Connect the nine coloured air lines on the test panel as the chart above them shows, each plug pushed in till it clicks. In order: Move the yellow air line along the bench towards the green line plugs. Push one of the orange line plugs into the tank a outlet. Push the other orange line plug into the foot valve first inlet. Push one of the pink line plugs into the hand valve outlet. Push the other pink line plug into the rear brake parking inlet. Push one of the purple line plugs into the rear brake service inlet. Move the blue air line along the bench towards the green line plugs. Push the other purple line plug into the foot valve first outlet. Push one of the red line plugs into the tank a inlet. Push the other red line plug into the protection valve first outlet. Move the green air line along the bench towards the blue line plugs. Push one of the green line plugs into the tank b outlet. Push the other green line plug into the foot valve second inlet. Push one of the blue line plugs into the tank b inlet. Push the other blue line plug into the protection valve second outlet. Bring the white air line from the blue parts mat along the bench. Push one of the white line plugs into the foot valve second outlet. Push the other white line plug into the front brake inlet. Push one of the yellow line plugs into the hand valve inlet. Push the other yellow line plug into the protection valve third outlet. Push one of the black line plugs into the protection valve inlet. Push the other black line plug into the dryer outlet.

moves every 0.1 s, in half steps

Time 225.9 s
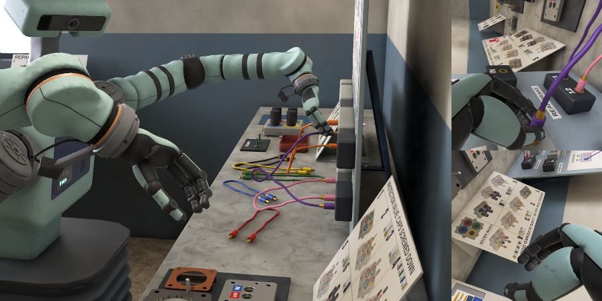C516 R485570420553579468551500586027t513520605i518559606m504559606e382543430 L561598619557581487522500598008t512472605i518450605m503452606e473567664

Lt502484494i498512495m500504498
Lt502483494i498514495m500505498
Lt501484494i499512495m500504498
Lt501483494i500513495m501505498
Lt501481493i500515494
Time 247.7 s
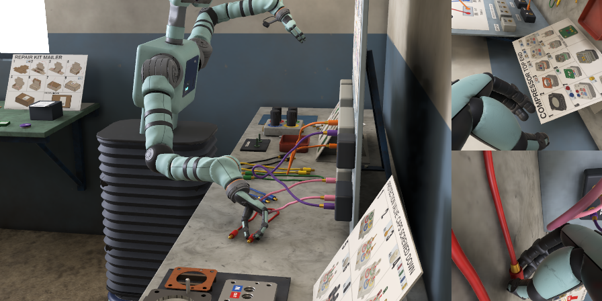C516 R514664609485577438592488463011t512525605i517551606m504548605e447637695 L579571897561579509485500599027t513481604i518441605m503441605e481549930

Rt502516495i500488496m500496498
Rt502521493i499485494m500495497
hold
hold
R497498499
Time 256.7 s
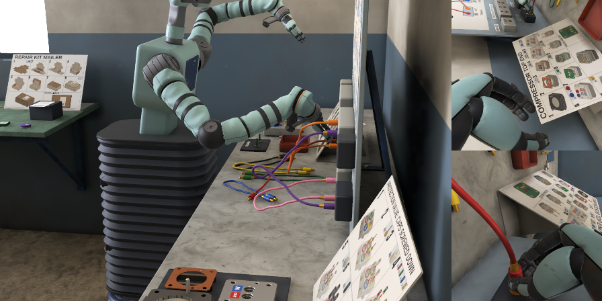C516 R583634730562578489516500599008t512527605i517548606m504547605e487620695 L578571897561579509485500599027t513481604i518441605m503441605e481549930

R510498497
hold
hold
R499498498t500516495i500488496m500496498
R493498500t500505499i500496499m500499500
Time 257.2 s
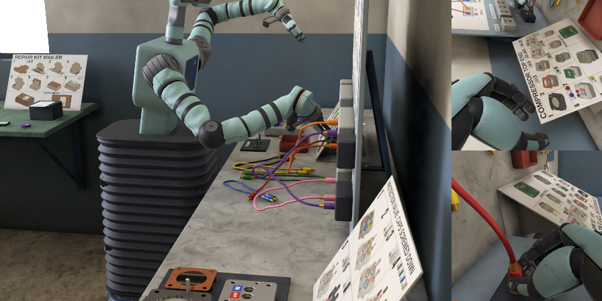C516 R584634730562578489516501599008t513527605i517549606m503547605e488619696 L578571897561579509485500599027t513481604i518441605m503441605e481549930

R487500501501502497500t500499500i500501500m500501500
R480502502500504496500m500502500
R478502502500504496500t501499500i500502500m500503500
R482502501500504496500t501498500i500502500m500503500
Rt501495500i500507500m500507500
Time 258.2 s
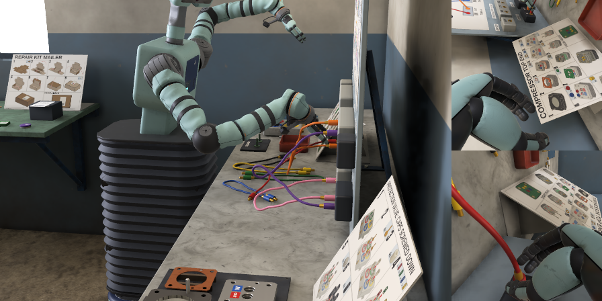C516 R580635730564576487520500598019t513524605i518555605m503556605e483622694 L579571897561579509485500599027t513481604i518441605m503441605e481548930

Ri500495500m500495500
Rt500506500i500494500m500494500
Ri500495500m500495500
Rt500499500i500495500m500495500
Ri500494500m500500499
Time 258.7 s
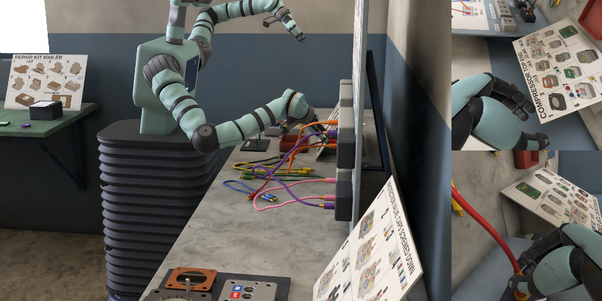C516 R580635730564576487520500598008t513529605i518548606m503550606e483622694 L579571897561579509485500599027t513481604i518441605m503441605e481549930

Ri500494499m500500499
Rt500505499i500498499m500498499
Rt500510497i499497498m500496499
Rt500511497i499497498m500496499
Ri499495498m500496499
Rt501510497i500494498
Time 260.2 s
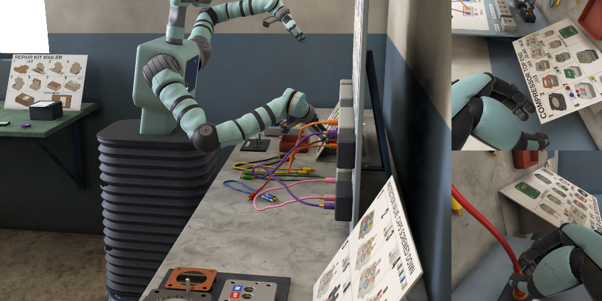C516 R580635730564576487520500598005t514530604i518546605m504549605e483622694 L578571897561579509485500599027t513481604i518441605m503441605e481549930

R511498496t500514495i499491497
R511500496
R511500496
R512500493
R512500493
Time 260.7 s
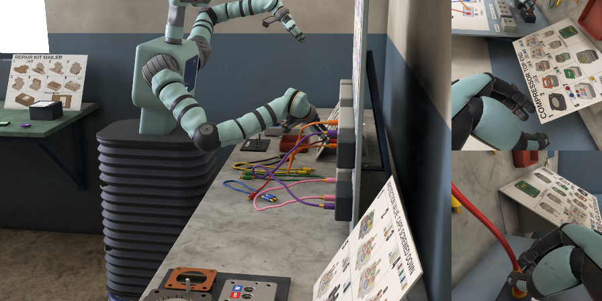C516 R581635730564576487519500598005t516530604i518547606m503548606e485621695 L578571897561579509485500599027t513481604i518441605m503441605e481549930

R510500494
R508498493
R508498493
R509500492
hold
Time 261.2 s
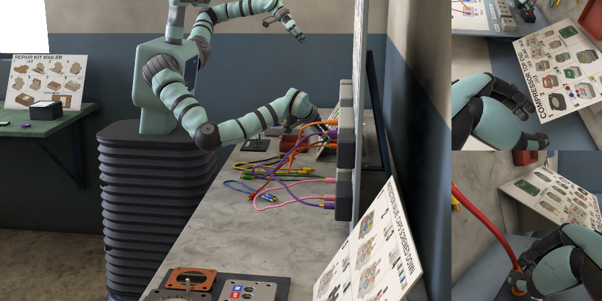C516 R582635730564576487519500598005t516530604i518547606m503548606e485621695 L578571897561579509485500599027t513481604i518441605m503441605e481549930

R509500492
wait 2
R504500495
R499498498
R495498499
R491498501
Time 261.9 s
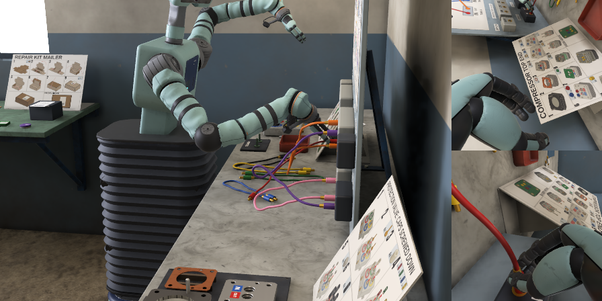C516 R582635730564576487520500598005t516531604i518547606m503548606e485621695 L579571897561579509485500599027t513481604i518441605m503441605e481549930

R491498501
R494496501
hold
hold
R497496499
hold
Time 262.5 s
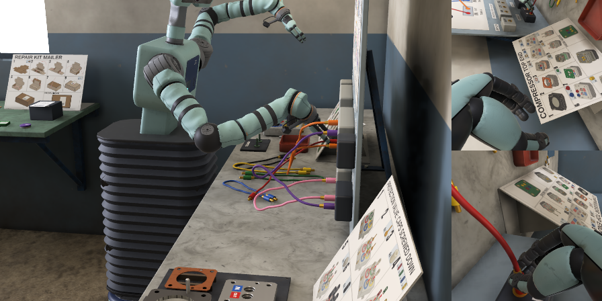C516 R582635730564576487520500598005t514530604i518547606m503548606e484622694 L579571897561579509485500599027t513481604i518441605m503441605e481548930

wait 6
Ri499490496
Rt500511496i499493497m501496498
Rt499502499i500500499m500502499
R497496499t499494500i500508499m500507499
Rt498491500i500510500m500509500
Rt498491500i500510500m500508500
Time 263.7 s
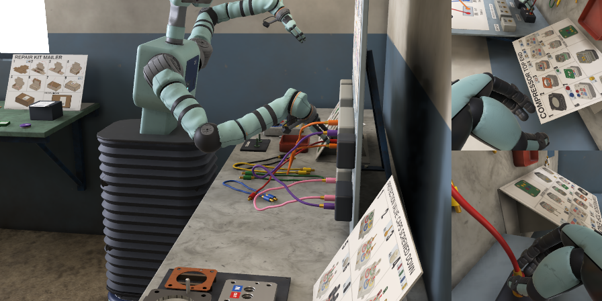C516 R581635730564576487520500598015t513526604i518553605m503554605e484621694 L579571897561579509485500599027t513481604i518441605m503441605e481548930

Rt499494500i500505500m500504500
Rt500498500m500501500
hold
R491494501500506500500
R481488500500514500500
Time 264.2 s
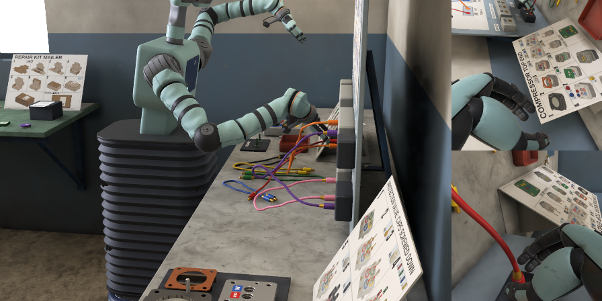C516 R581635730564576487520500598025t513520604i518557605m503558605e484622694 L579571897561579509485500599027t513481604i518441605m503441605e481549930

R460480496503528501500
R435472492504544502500
R421480480505552501500e444514480
R419496465505554501500e436522487
R425512452505554501500e435526492
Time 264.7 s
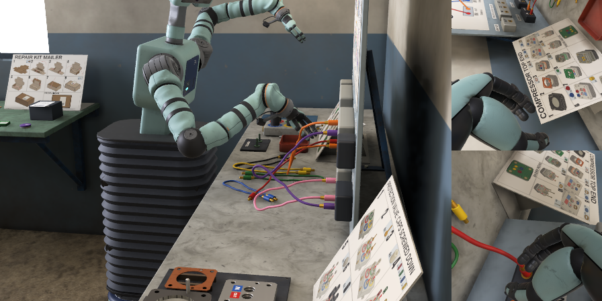C516 R564631725553577465558497581024t513521604i518558605m503558605e470624689 L579571897561579509485500599027t513481604i518441605m503441605e481548930

R434526444505556501500e436530501
R440534438505556501500e439534511
R442536437505556501500
R441536435504556500500
R440534434503556498500
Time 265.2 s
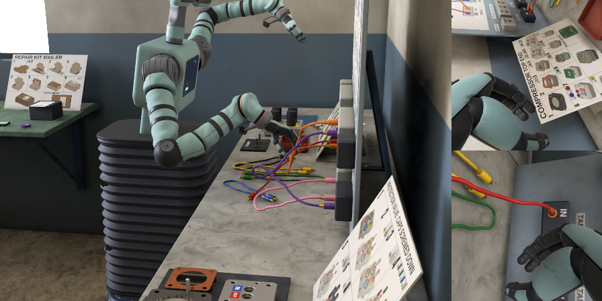C516 R546640708529580448591493541024t513521604i518558605m503558605e452633691 L579571897561579509485500599027t513481604i518441605m503441605e481548930

R436530436503556498500
R434526437503556498500
R431524439502558499500
R426522442502558499500
R430522449503556498500
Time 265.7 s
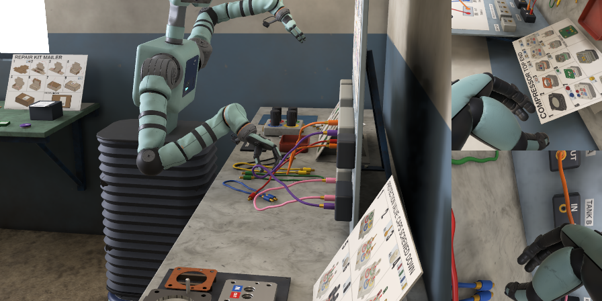C516 R527647691502582443599489489024t513521604i518558605m503558605e438642700 L579571897561579509485500599027t513481604i518441605m503441605e481549930

R441526459503556498500
R458526472502548499500
R477524485500532500500
R492518495498516501500
R499508498498506501500
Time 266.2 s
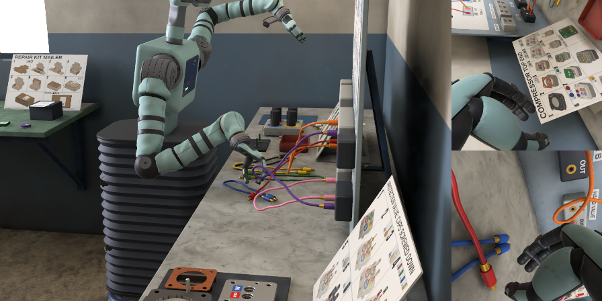C516 R518653685485584447588488455024t513521604i518558605m503558605e436648710 L579571897561579509485500599027t513481604i518441605m503441605e481549930

R497500499
hold
hold
R495508499
R490522499
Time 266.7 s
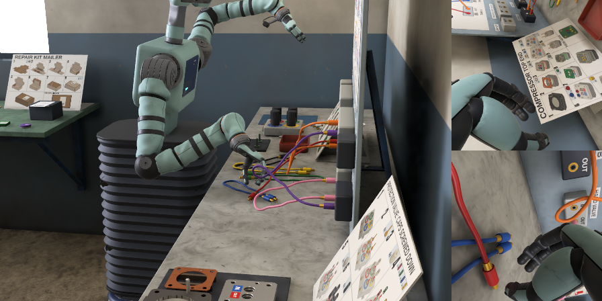C516 R517655685484583447588488454024t513521604i518558605m503558605e436648711 L579571897561579509485500599027t513481604i518441605m503441605e481549930

R490530499
R490532499498502501500e482494492
R496526500
R502514496
R504510495
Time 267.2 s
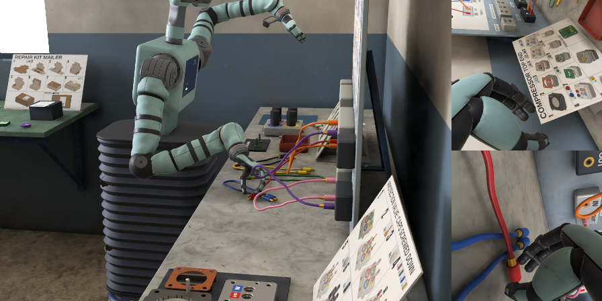C516 R516662685483583446588488453024t513521604i518558605m503558605e432647710 L579571897561579509485500599027t513481604i518441605m503441605e481549930

R503508498
R501506497
R499504498
R497502499
hold
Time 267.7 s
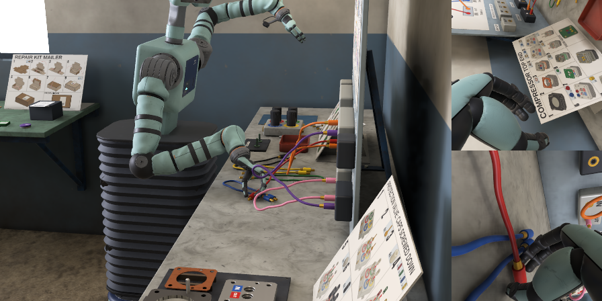C516 R517664684483583446588488454024t512521604i518558605m503558605e432647709 L579571897561579509485500599027t513481604i518441605m503441605e481549930

R499502498
hold
Ri500501500
Rt502504500i500496500m500495500
hold
Rt502504500m500495500
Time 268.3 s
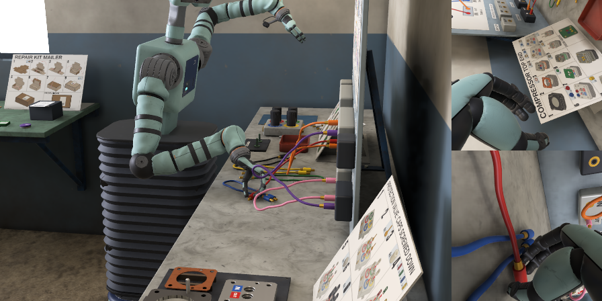C516 R517664684483583447588488453018t511523604i518554605m503554605e432647709 L579571897561579509485500599027t513481604i518441605m503441605e481549930

Rt502504500i500496500m500495500
R499498498i500496500m500495500
Rt502504500i500496500m500495500
Rt501504500i500495500m500495500
R497500499t501499500i500495500m500500499
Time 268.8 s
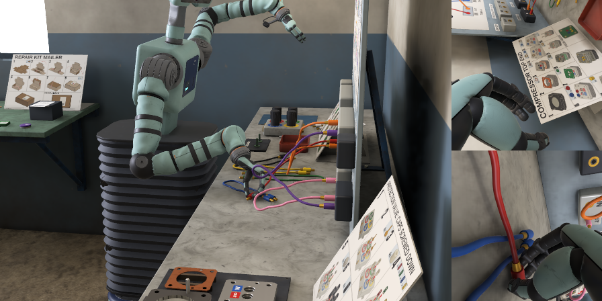C516 R517664684483583447588488454012t512526604i518551605m503549606e433647709 L579571897561579509485500599027t513481604i518441605m503441605e481549930

Rt501501500i500499500m500498499
Rt501509498i500495498m500496498
Rt502516495i500491496m500494498
Rt503520493i499488495m501493497
hold
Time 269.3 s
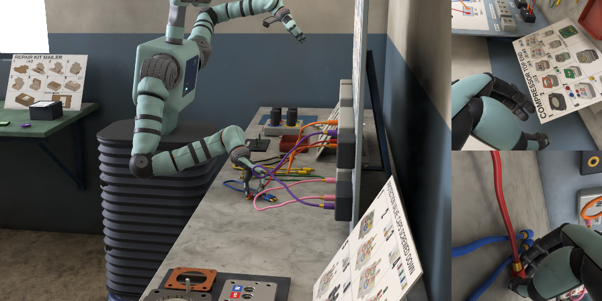C516 R517664684483583446588488454009t512527604i517549605m503548605e432647709 L579571897561579509485500599027t513481604i518441605m503441605e481549930

Rm501493497
R497498499t502518493
hold
Rt502515495i500490497
Rt501513496i500492497m500494498
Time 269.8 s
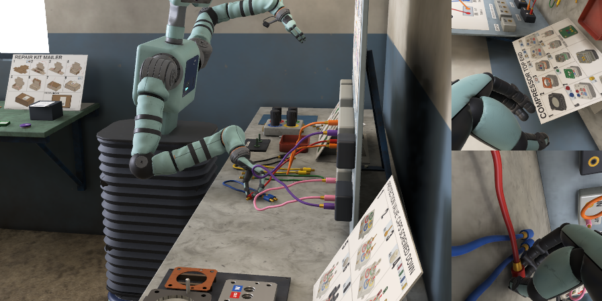C516 R517664684483583446588488454009t512527604i517549605m504548605e432647709 L579571897561579509485500599027t513481604i518441605m503441605e481549930

hold
hold
R499492498500496500500i500492497m500495498
R499480498500488500500
R509458499501476502500
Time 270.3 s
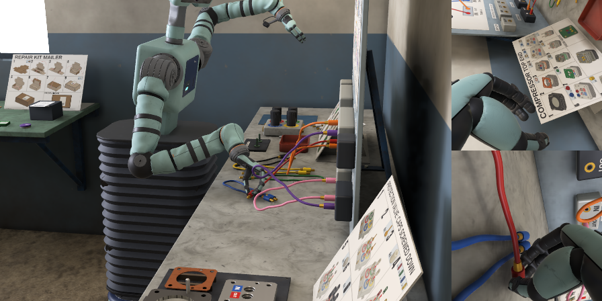C516 R518661684486583445591489460009t512527604i517549605m503548605e431646708 L579571897561579509485500599027t513481604i518441605m503441605e481549930

R524434502499460503500
R538424505499452503500t501514495i500491497e517456434
R550424510499450503500t501516494i500490496m501494497e532450432
R559426516499450503500t501518494i499489496m501493497e542450438
R561430524498450504500t502518493i499488495
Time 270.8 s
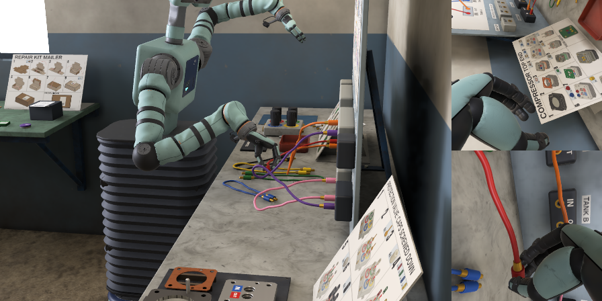C516 R531642687509582443600492504008t512527604i518549605m504548605e438635692 L579571897561579509485500599027t513481604i518441605m503441605e481549930

R559430528497450502500
R556430532498450501500
R555430537498450501500
R552430541498450501500
R551432542498450501500
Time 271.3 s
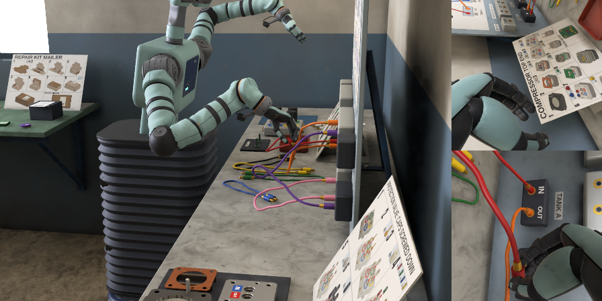C516 R548623698533580450587495549008t512528604i518549605m504548606e452620681 L579571897561579509485500599027t513481604i518441605m503441605e481549930

R550432545497448499500
R549432548497448499500e564462494
R547432549497450499500e571466502
R550434549497450499500e574466507
R553438550497448499500e579468516
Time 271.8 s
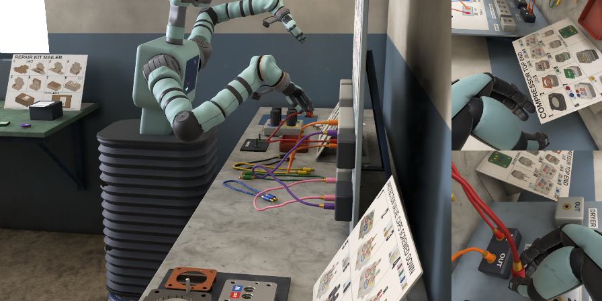C516 R562606712552579468554498584008t512527604i518549605m504548606e470609679 L579571897561579509485500599027t513481604i518441605m503441605e481549930

R555446542499448498500
R555458530499450498500
R546472519498460497500
R531486505498474497500
R516494500499486498500
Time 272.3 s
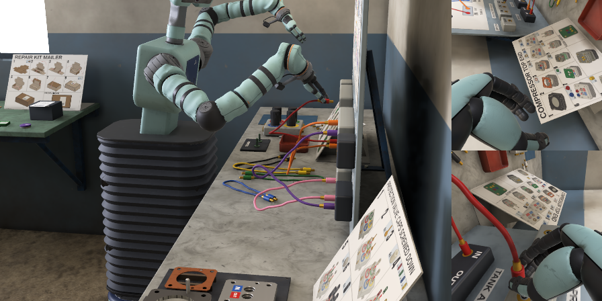C516 R575599718561578487521500598008t512527604i518549605m504548606e487603685 L579571897561579509485500599027t513481604i518441605m503441605e481548930

hold
R497496499t501515495i499490496m500494497
Rt501513496i499492497m500495498
hold
hold
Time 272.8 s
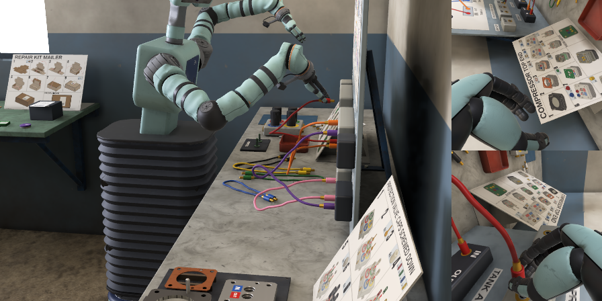C516 R576599718562578488520500598009t512527604i518549605m504548605e488603686 L579571897561579509485500599027t513481604i518441605m503441605e481548930

hold
hold
hold
hold
hold
